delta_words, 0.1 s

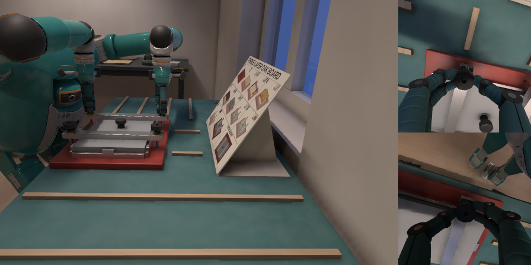R -360 269 885, 0 100 0, -38 0 92, 25, tips 0 -20 145, 12 20 146, -12 22 146. L -116 269 896, 0 100 0, 23 0 -97, 25, tips 0 22 145, 12 -20 146, -12 -20 146. Base. Camera 1178, 1 36 93, 100 -4 0

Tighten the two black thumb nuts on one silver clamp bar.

R up 1 cw 27 close 15t500525488i500481493m500477492 L left 2 up 1 near 1 cw 27 close 15t500475489i500520492m500521492 B500500500
